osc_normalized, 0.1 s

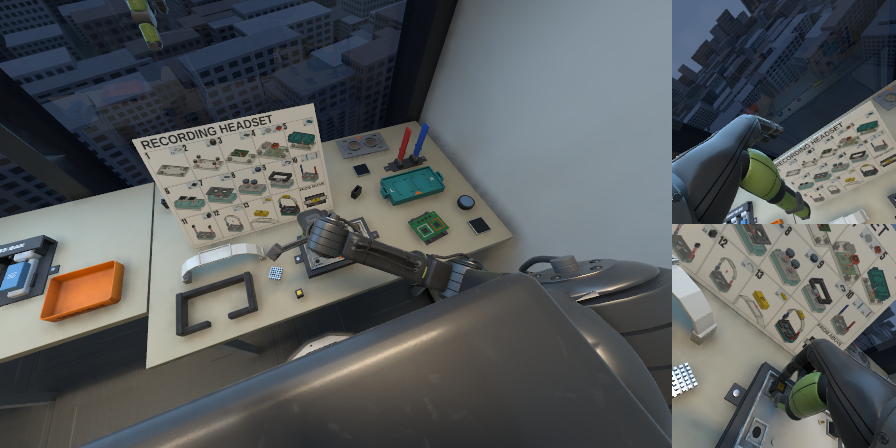R 409 -66 39, 5 0 -100, 100 3 5, 6, tips 15 31 124, 16 59 126, 7 45 65, -10 42 57, -21 41 52. L 524 63 500, 0 0 -100, -100 0 0, 96, tips 15 12 123, 21 -106 124, 4 -106 125, -13 -107 122, -28 -104 102. Base. Head -20 58. Camera 88 -24 622, 50 -18 -85, -34 -94 0

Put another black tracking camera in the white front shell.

[0.000, 0.001, -0.014, 0.000, 0.000, 0.000, 1.00, 0.000, 0.000, 0.000, 0.000, 0.000, 0.000, 0.000, 0.000, 0.000, 0.000, 0.000, 0.000, 0.000, 0.000, 0.000, -0.002, -0.001, 0.001, 0.000, 0.000, 0.000, -1.00, 0.000, 0.000, 0.000, 0.000, 0.000, 0.000, 0.000, 0.000, 0.000, 0.000, 0.000, 0.000, 0.000, 0.000, 0.000, 0.000, 0.000, 0.000, 0.000, 0.000]
